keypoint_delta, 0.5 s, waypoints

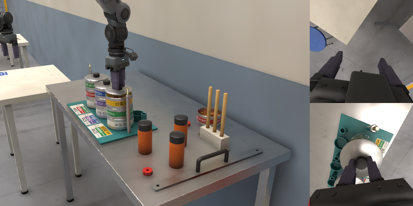R -145 390 1148, 0 100 0, -49 0 -87, 30. L -836 404 1727, 0 100 0, 84 0 -54, 94. Base. Camera 583, 0 38 93, 100 0 0

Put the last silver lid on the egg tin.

R501517501485500474514501526 L500500500 B500500500
